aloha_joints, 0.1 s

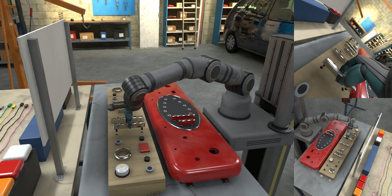R joints -27 59 -5 39 -30 97 114, 574 131 947, 0 0 -100, 1 -100 0, 9, tips 13 29 104, 17 51 105, 3 51 105. Torso joints 520. Base. Camera 623 846 1374, -15 -90 -41, -99 16 0
[-0.470, 1.037, -0.082, 0.678, -0.515, 1.697, 1.988, 0.11, 0.013, 0.029, 0.104, 0.017, 0.051, 0.105, 0.003, 0.051, 0.105, 0.520, 0.000, 0.000, 0.000]

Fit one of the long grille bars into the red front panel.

[-0.484, 0.863, -0.088, 0.888, -0.517, 1.667, 2.004, 0.00, 0.014, 0.043, 0.100, 0.017, 0.042, 0.102, 0.004, 0.046, 0.103, 0.520, 0.000, 0.000, 0.000]
